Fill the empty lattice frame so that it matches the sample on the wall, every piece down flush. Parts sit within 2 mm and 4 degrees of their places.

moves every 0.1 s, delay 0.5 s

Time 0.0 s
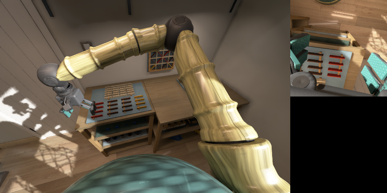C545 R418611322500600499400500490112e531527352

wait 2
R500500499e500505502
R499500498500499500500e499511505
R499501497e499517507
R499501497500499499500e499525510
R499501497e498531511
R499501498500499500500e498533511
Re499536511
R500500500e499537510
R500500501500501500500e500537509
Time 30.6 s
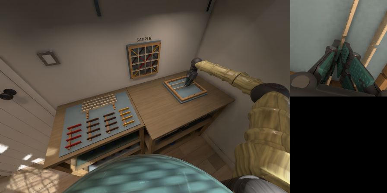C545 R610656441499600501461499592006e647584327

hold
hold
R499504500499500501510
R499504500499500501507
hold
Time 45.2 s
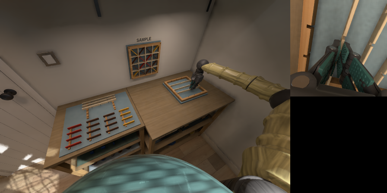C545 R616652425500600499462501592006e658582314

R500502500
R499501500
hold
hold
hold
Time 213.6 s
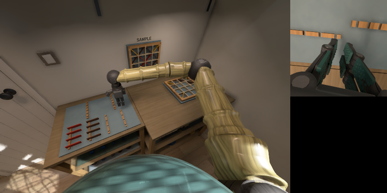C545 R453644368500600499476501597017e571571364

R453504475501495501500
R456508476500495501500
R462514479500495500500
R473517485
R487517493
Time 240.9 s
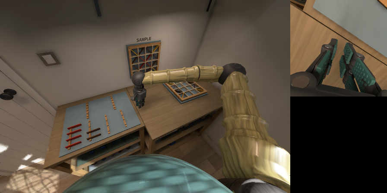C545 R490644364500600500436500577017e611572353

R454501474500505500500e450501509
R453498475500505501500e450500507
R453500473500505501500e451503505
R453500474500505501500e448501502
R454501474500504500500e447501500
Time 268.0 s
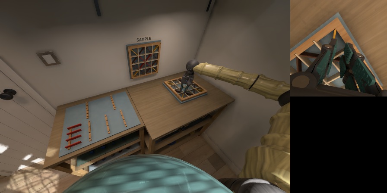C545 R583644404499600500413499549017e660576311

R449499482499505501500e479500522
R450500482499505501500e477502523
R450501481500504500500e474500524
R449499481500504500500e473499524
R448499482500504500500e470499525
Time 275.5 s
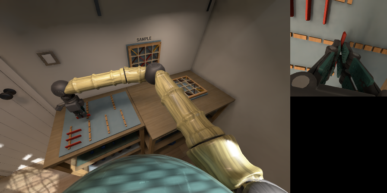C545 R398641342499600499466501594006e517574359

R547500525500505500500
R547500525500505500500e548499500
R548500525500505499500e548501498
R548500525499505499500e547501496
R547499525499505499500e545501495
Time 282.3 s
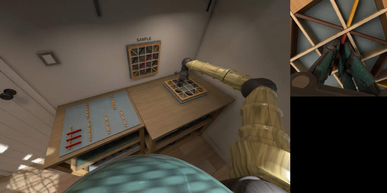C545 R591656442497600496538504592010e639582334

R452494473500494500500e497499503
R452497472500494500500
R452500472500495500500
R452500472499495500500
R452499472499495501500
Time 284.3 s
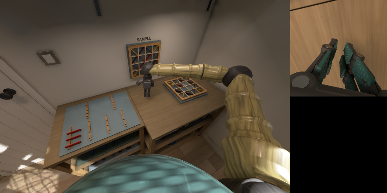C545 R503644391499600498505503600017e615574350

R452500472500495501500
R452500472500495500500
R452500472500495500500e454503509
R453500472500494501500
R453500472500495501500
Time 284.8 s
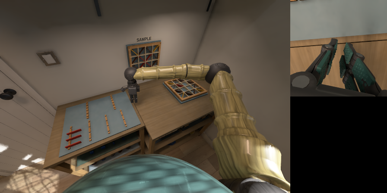C545 R477644376500600498495502600017e595574359

R453499472500495501500
R452499471500495500500e450501501
R452500472501495500500e449503499
R453500472501494501500e451502497
R454499472500494501500e452502495
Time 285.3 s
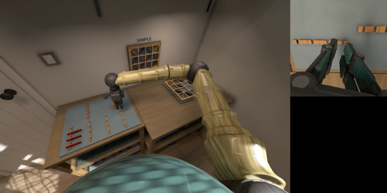C545 R451645361500600498485502599017e570575364

R453500471500495501500e451502493
R453501472500495500500e449501490
R452501472501495500500e450501488
R453502472501495501500e450505486
R453502472500495501500
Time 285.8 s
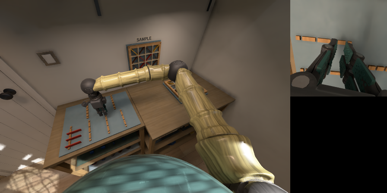C545 R425644346500600499475501597017e543574365

R456507474500495501500
R460513476500495501500
R471516483
R486518491501499501500
R497513498501499501500
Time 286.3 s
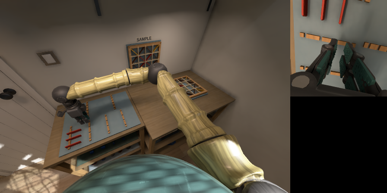C545 R399644331501600499466501594017e515575359

R501506500
hold
R500500500
hold
hold
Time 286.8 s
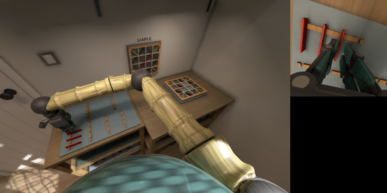C545 R381652320500600499460501591017e496580351

hold
R502500500
hold
R501500501
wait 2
R499505500
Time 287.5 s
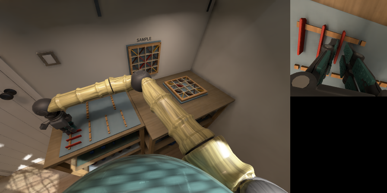C545 R381653320500600499459500591017e496581351

R498510501
R498512501
R499511500
R500507500
hold
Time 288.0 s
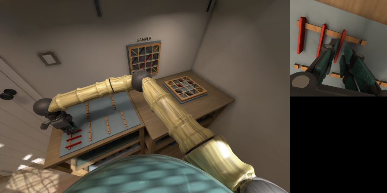C545 R382653320500600499459500591017e497581352

R500500500
R500500500500500500483
hold
hold
hold
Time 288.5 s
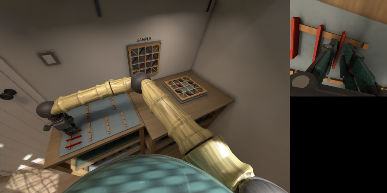C545 R381659321500600499459501591017e496583351

hold
hold
R500496500
R500490500
R501481500
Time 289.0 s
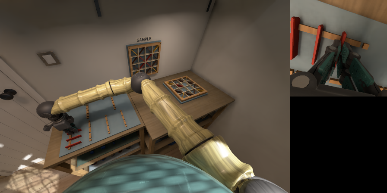C545 R381659321500600499459501591006e496584351

R504474502
R517472509500499500500e519487509
R531474517500497500500e533489515
R541481524500496500500
R546488527500496500500
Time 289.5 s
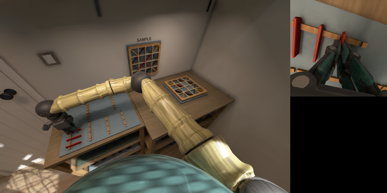C545 R381656321500600499459500591006e496582351

R547495527500495500500
R548497527500495499500
R548499527500495499500e551501512
R548500527500495499500
R548501527500496499500
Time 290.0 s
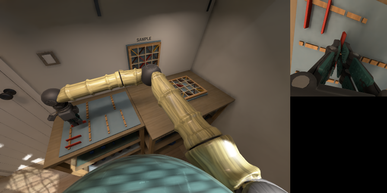C545 R393643327499600500456499590006e509575357

R547500528500496500500
R547500527500495500500
R548500527500495499500e549501500
R548500527500496499500e548502498
R547500528500496500500e550501496
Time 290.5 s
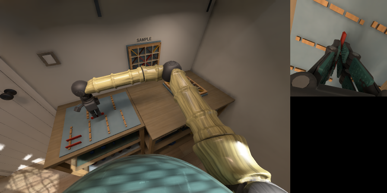C545 R422642343499600500447499585006e537574364

R547499528500495500500e548500495
R547501526500495499500e546502493
R547500527500496500500e547500490
R547501527500496500500e544502489
R548498528501495500500e542501488
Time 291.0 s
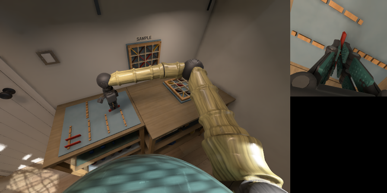C545 R448640358498600501440498580006e565572365

R547499527501495499500
R547502526500496499500
R547500527500496500500
R547499528501495500500e537502483
R547499528501495500500e534505483
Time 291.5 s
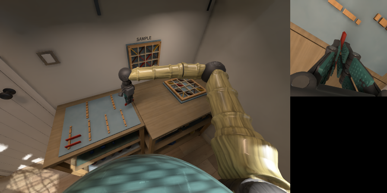C545 R474642373497600500433498574006e591574360

R547500527500496500500
R547499527500496500500
R547500526500495499500
R547500527501495499500e526502483
R547500527501496500500e525504483
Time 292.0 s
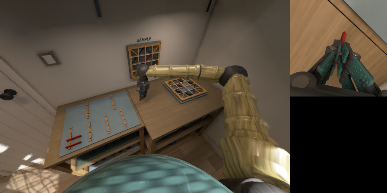C545 R500642388497600501427497568006e613574351

R547500527500496500500e521503485
R547499527500496500500e520501485
R546500527501495500500e516502487
R547499527501495500500e515501488
R548499527501496499500e513502489
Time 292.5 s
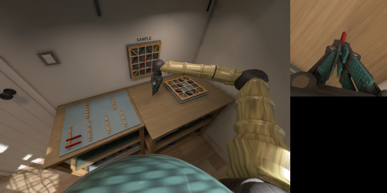C545 R526642403497600501421497561006e629574342

R547498527501496499500e511498490
R547501526500495499500e508503493
R547499528500495500500
R547500527501496500500
R546501526501496500500
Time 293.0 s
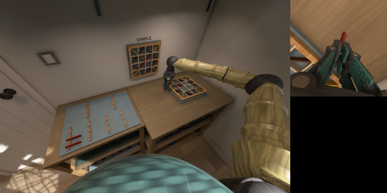C545 R552642417495600501416496554006e640577334

R546500526501496499500
R546502527501495499500
R546503527501495500500e497505503
R543507525500496500500e495509504
R537511521500497499500
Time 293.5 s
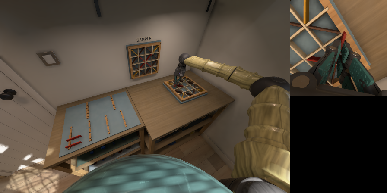C545 R576642431495600500412495547006e644577330

R521515513501498499500
R507515505
R501509500
R499502500
hold
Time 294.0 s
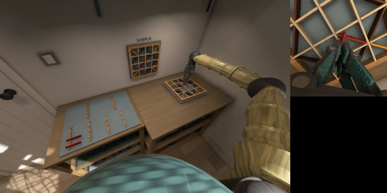C545 R604645446494600500408494539006e643580331

hold
hold
hold
R498499500
hold
R498499499
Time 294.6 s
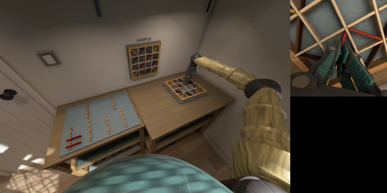C545 R608650448495600501408495538006e641582332

R499499499
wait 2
R499501499
R498503499500500499500
R499504499
R499504500
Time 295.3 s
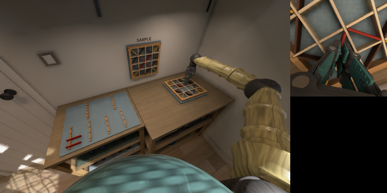C545 R607650448495600501408495538006e641582332

R499503500
R499504500
R499505499
R499507499
R499507499
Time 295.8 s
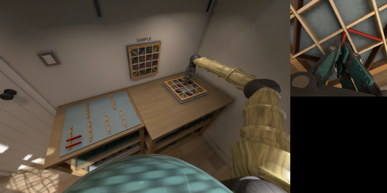C545 R607652448495600501408495538006e641582333

R499507500
R499506500
R499505499
hold
hold
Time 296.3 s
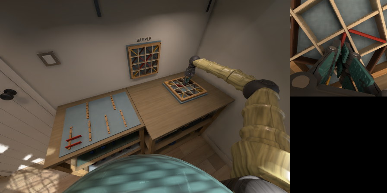C545 R607655448495600501408495538006e641583333

R499500500
hold
R499500500500500500510
R499500500500500500504
R499498500
R499491499
R499483499
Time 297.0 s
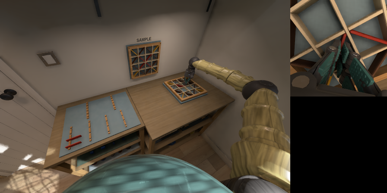C545 R607657448495600501408496538006e641584333

R493477495500501500500
R485476490500502500500
R472481483500503500500
R461488476500504500507
R455492472500504500500e506499495
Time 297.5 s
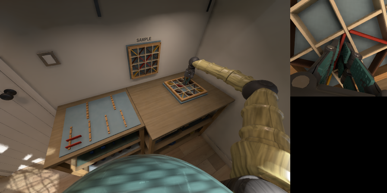C545 R607656448495600501408496538010e641584333

R454495471499504500500
R453498471499504500500
R453499471499505500500
R453499470499505500500
R453499471500504501500
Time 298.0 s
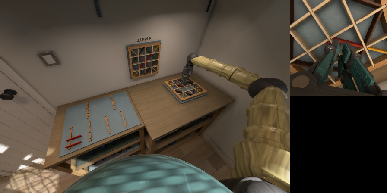C545 R596646441496600501409496542010e644579330

R453500471500504501500e494502506
R454501471499505500500
R453501471499505500500
R453501471499504500500
R454499471499504500500
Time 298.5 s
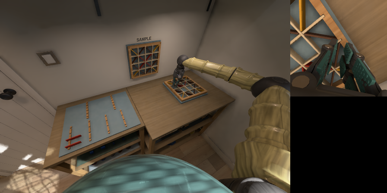C545 R571644426497600501413497549017e644577330

R453499471499505501500e484501513
R454499471500505501500e483501513
R454500471500504500500e480499515
R454499471499504500500e478500516
R453500471499504500500e475499517
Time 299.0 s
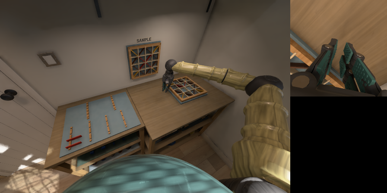C545 R546646410498600501417497556017e640578334

R454500471499505500500e474501517
R455499471500505500500
R454500471500504500500
R454500471499504500500
R454499472499505500500e465501517
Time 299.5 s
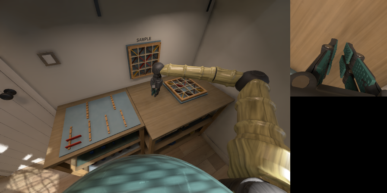C545 R520644394498600501423497563017e629576342

R454500471500504500500
R454500471500504501500
R454499471500505501500
R455500471499505500500e458501513
R455500471499504500500e456503512
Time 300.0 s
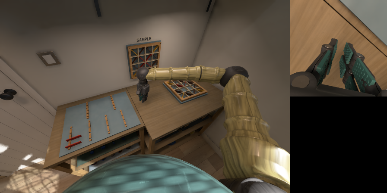C545 R495644379499600501428498570017e612575352

R454500471500504500500e455504511
R454499471500504500500
R454501470500504500500
R455501471500505500500
R455500471499505501500
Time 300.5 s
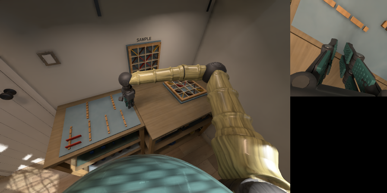C545 R470644363499600501435499576017e590574360

R455500471499504501500e450503500
R454500471500504500500e449503498
R454499471500505500500e448503496
R454498471500504501500e449503494
R455500471500504501500
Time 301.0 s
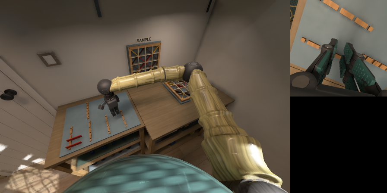C545 R445646347500600501442499581017e563576365

R455502471500505500500
R455501471500505500500
R455503471500504501500
R456505471500504501500e454508484
R460510474500504501500
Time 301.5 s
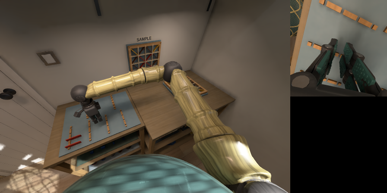C545 R420644332500600500449500586017e535575364

R466515478500503501500
R479516487500502501500
R493515496
R500510500
hold
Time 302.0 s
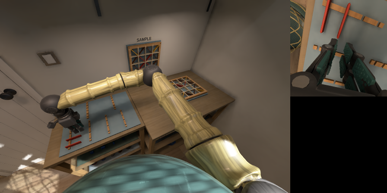C545 R395645317500600499456501590017e508577357

R500500500
hold
hold
hold
R501500500
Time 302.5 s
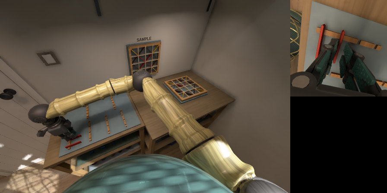C545 R385653310500600499459501591017e497581352

hold
R501500500
hold
hold
R500505499
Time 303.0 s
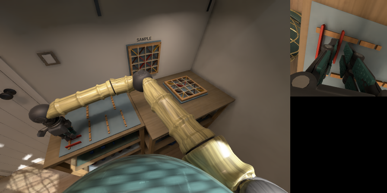C545 R386653310499600499459500591017e497581352

R499510499
R499512499
R499510500
R500507500
hold
hold
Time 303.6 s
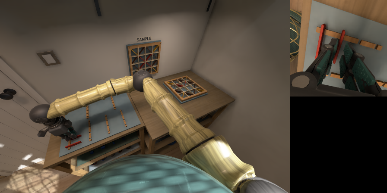C545 R386654310499600499459500591017e498582352

R500500500500500500483
hold
hold
hold
hold
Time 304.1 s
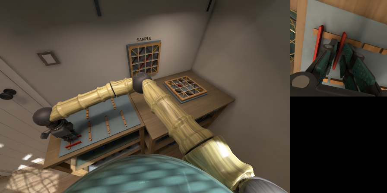C545 R386658310500600499459500591017e497584352

hold
R500496500
R500490500
R501482500
R504475502
R516472509500498499500
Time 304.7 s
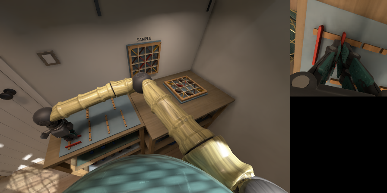C545 R386658310500600499459500591006e497584352

R529473516499497499500e529488513
R540480522499496500500e541493517
R545488525500496500500
R547494526500495499500
R547498526500495499500
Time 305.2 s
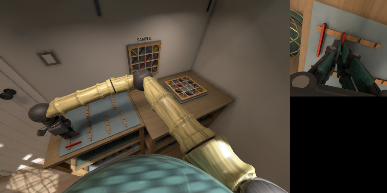C545 R387650311500600500459500591006e498580352

R547500527499495499500e552502512
R548500527499495499500
R548500526500495499500
R547500526500495499500
R547500526500496499500e551500502
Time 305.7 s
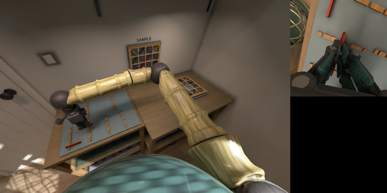C545 R410642323499600499451500587006e521575361

R547500526500496499500e551503500
R547500526500495500500
R546499526500495500500
R546500526500495499500
R547500526500495499500e549501492
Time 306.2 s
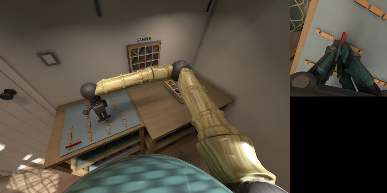C545 R436642337500600499443501582006e549574365

R547500526500495499500e549503489
R547501526500496500500e548501487
R547501526500496499500e545502486
R546498527500495499500e543499485
R546500525500495499500e542499483
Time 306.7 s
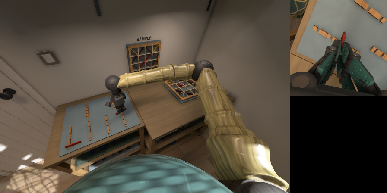C545 R461641351500600499436500577006e578573363

R547500526500495500500e542501481
R547500526500495500500e540500480
R546499526500496499500e535499481
R546500525500496499500e532501481
R546500526500495499500e532500480
